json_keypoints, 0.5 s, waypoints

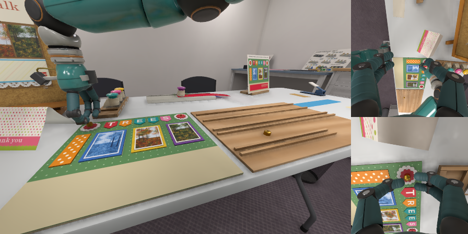R 536 141 785, 1 0 -100, 100 1 1, 17, tips 0 -18 129, 12 16 131, -12 16 130. L 399 294 1045, 1 0 -100, 100 0 1, 67, tips 0 43 146, 12 -41 146, -12 -41 146. Base. Head -14 24. Camera 183 -23 929, 89 -23 -41, -25 -97 0
{"right": {"points": [535.3, 141.4, 904.7, 517.7, 140.8, 784.6, 554.8, 141.1, 784.9], "thumb": [0.0, -17.8, 129.1], "index": [11.5, 16.4, 130.6], "middle": [-11.5, 16.4, 130.4]}, "left": {"points": [398.1, 294.2, 1164.7, 442.2, 294.3, 1044.9, 355.2, 294.5, 1044.5], "thumb": [0.0, 42.7, 145.7], "index": [11.5, -41.3, 146.3], "middle": [-11.5, -41.3, 146.4]}, "base": [0.0, 0.0, 0.000], "head": [-0.250, 0.419]}

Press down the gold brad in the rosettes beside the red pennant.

{"right": {"points": [547.1, 142.4, 898.9, 529.7, 141.8, 778.7, 566.5, 142.1, 779.0], "thumb": [0.0, -17.7, 129.1], "index": [11.5, 16.1, 130.5], "middle": [-11.5, 16.1, 130.3]}, "left": {"points": [398.1, 294.3, 1164.6, 442.5, 294.4, 1044.9, 355.0, 294.6, 1044.4], "thumb": [0.0, 43.1, 145.6], "index": [11.5, -41.7, 146.3], "middle": [-11.5, -41.6, 146.4]}}
